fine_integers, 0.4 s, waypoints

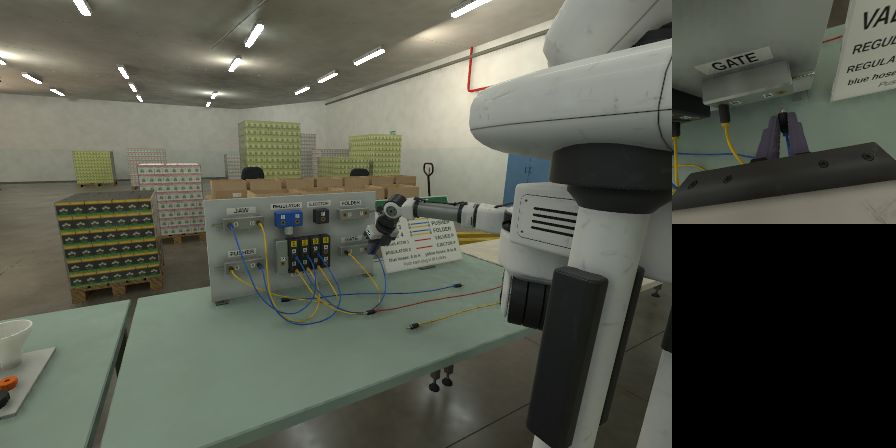R 919 -128 132, 58 1 -82, 1 -100 -1, 13. Base. Camera -26 490 475, 87 -44 -21, -44 -90 1
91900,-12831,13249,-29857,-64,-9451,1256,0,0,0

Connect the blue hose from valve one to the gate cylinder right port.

92235,-12996,13367,-29860,-69,-9431,0,-4,0,1
